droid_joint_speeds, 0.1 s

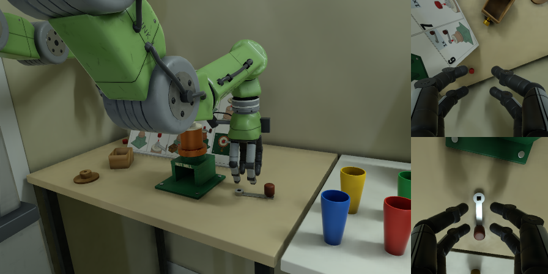R joints 5 -35 58 76 138 122 129, 391 -222 856, 1 0 -100, 100 8 1, 31, tips 18 -24 146, 18 24 147, -18 24 147, -18 -23 146. L joints 9 8 58 44 48 -136 6, 576 293 992, 4 7 -100, -82 57 1, 33, tips 18 25 147, 18 -25 147, -18 -25 147, -18 25 147. Torso joints 789. Base. Camera -251 -428 1160, 86 41 -30, 42 -91 -6

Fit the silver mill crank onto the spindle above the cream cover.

[0.00, -0.12, 0.25, 0.06, -0.18, 0.30, -0.18, 0.75, 0.000, 0.000, 0.000, 0.000, 0.000, 0.000, 0.000, 0.000, 0.000, 0.000, 0.000, 0.000, 0.20, 0.58, -0.34, -0.30, -0.17, 0.21, -0.38, 0.75, 0.000, -0.010, -0.001, 0.000, 0.000, 0.000, 0.000, 0.000, 0.000, 0.000, 0.000, 0.000, -0.084, 0.000, 0.000, 0.00]
